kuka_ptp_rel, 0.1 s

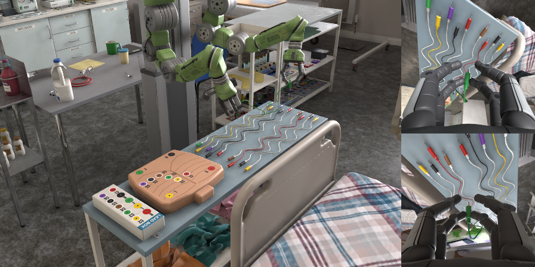R joints 14 -24 84 61 137 154 -44, 484 -206 171, 14 31 -94, -91 42 0, 23, tips 18 -20 146, 18 19 147, -18 12 145, -18 -10 145. L joints 14 -28 91 55 81 -147 -100, 483 213 168, 15 -32 -94, 91 42 0, 23, tips 18 19 147, 18 -20 147, -18 -14 146, -18 9 144. Torso joints 721. Base. Camera 1376 -1314 855, -61 63 -48, 73 68 -3

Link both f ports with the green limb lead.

R: PTP_REL {A1 -0.11, A2 -0.03, A3 0.01, A4 0.05, A5 -0.05, A6 0.01, A7 0.08}
R: GRIP(23.1)
L: PTP_REL {A1 0.11, A2 0.04, A3 -0.03, A4 -0.04, A5 0.06, A6 -0.02, A7 -0.07}
L: GRIP(22.8)
SET_base({forward -3.4, left -16.0, turn_left -0.01})
